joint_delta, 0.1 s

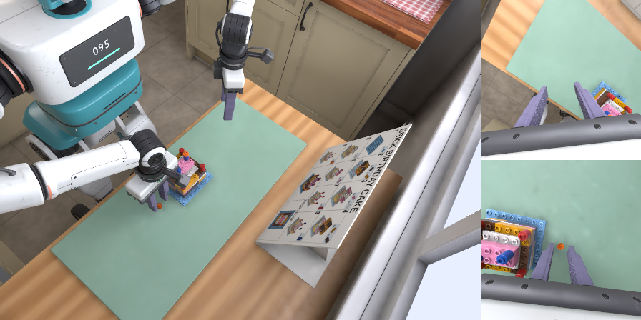R joints 107 34 -113 112 -81 73 74, 406 -129 41, 0 -1 -100, 1 -100 1, 30. L joints 119 45 -106 113 -69 86 107, 401 179 156, 0 -1 -100, 67 -74 1, 60. Torso joints 272. Base. Camera 723 -365 866, -22 50 -84, 82 56 12

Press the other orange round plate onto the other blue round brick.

R482495491498479485506500 L500500500501500500500500 B500500500
